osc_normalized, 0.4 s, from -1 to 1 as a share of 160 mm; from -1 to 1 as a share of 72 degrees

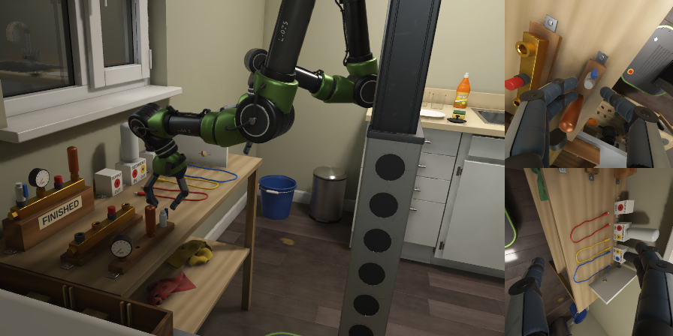R 352 -107 1048, 61 0 -80, 80 0 61, 126, tips 0 -75 146, 12 74 147, -12 74 147. L 449 126 890, 14 5 -99, -92 -37 -15, 32, tips 0 25 145, 12 -24 146, -12 -24 146. Base. Camera -87 1045 1377, 28 -90 -34, -95 -32 5

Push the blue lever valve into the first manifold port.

[-0.002, -0.001, 0.001, 0.000, 0.000, 0.000, -1.00, 0.000, 0.000, 0.000, 0.000, 0.000, 0.000, 0.000, 0.000, 0.000, -0.003, -0.001, -0.041, -0.005, 0.015, -0.001, 0.49, 0.000, 0.000, 0.000, 0.000, 0.000, 0.000, 0.000, 0.000, 0.000, 0.000, 0.000, 0.000]
